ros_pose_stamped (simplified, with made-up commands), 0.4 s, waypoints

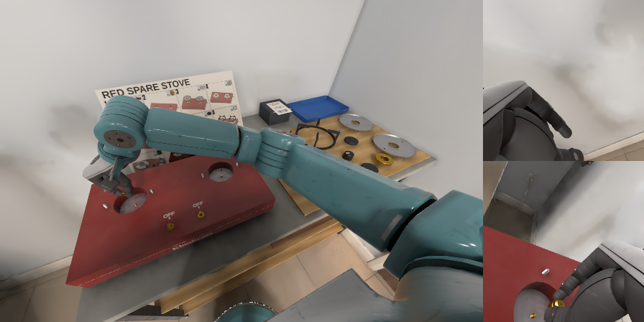R 500 153 932, 0 0 -100, 49 87 0, 3, tips 16 33 124, 16 58 126, 7 44 66. L 544 514 1007, 0 0 -100, -95 -30 0, 9, tips 15 -30 124, 15 -63 126, 6 -44 74. Base. Head -23 46. Camera 181 -31 1273, 64 -27 -72, -39 -92 0
right_pose: {position: {x: 0.5002, y: 0.1529, z: 0.9317}, orientation: {x: 0.255, y: 0.967, z: 0.001, w: 0.000}}
right_gripper: {position: 0.0028}
right_thumb: {thumb_x: 0.0157, thumb_y: 0.0333, thumb_z: 0.1243}
right_index: {index_x: 0.0157, index_y: 0.0582, index_z: 0.1260}
right_middle: {middle_x: 0.0065, middle_y: 0.0440, middle_z: 0.0661}
left_pose: {position: {x: 0.5436, y: 0.5141, z: 1.0069}, orientation: {x: -0.807, y: 0.590, z: 0.000, w: 0.002}}
left_gripper: {position: 0.0087}
left_thumb: {thumb_x: 0.0148, thumb_y: -0.0298, thumb_z: 0.1244}
left_index: {index_x: 0.0153, index_y: -0.0634, index_z: 0.1256}
left_middle: {middle_x: 0.0062, middle_y: -0.0437, middle_z: 0.0744}
base: {forward: 0.0000, left: 0.0000, turn_left: 0.000}
head: {pan: -0.398, tilt: 0.799}

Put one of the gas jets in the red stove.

right_pose: {position: {x: 0.5001, y: 0.1542, z: 0.9104}, orientation: {x: 0.255, y: 0.967, z: 0.006, w: -0.004}}
right_gripper: {position: 0.0000}
right_thumb: {thumb_x: 0.0163, thumb_y: 0.0371, thumb_z: 0.1233}
right_index: {index_x: 0.0161, index_y: 0.0538, index_z: 0.1248}
right_middle: {middle_x: 0.0065, middle_y: 0.0438, middle_z: 0.0664}
left_pose: {position: {x: 0.5435, y: 0.5141, z: 1.0069}, orientation: {x: -0.807, y: 0.590, z: 0.000, w: 0.002}}
left_gripper: {position: 0.0093}
left_thumb: {thumb_x: 0.0148, thumb_y: -0.0292, thumb_z: 0.1245}
left_index: {index_x: 0.0148, index_y: -0.0638, index_z: 0.1258}
left_middle: {middle_x: 0.0062, middle_y: -0.0436, middle_z: 0.0744}
base: {forward: 0.0000, left: -0.0001, turn_left: 0.000}
head: {pan: -0.396, tilt: 0.800}
